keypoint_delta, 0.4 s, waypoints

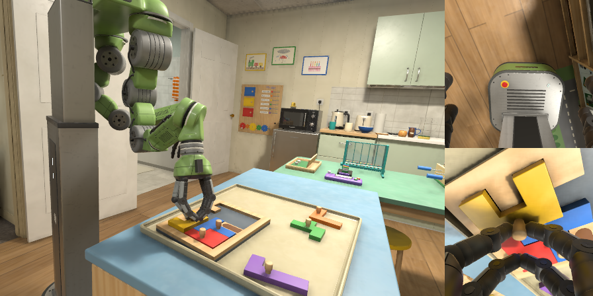R -48 271 572, 13 95 -28, 90 0 44, 9, tips 18 -12 146, 18 14 146, -18 6 146, -18 -5 146. L -183 283 1237, 0 100 0, 66 0 -76, 126, tips 18 74 147, 18 -74 147, -18 -74 147, -18 74 147. Base. Camera 331, 1 17 99, 100 -7 0

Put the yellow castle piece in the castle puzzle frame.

R500503500508501504491501496t500511496i500484493m500486493r500515492 L500500500 B500500500
